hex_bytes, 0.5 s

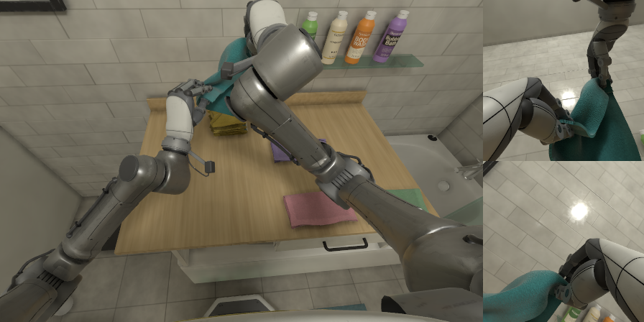R 30 221 512, -8 71 70, -8 -71 70, 5, tips 17 42 133, 24 65 135, 7 62 134, -11 58 131. L -83 323 473, 37 12 92, 18 96 -19, 0, tips 17 -39 136, 25 -54 136, 6 -53 136, -11 -51 132. Base. Head -5 52. Camera 1590, 2 79 61, 100 -2 0

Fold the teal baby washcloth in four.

7D97428AF8A686C798FFF8008008008008008008008008008008008007A37D97C1497880651FFF800800800800800800800800800800800800800800800800800
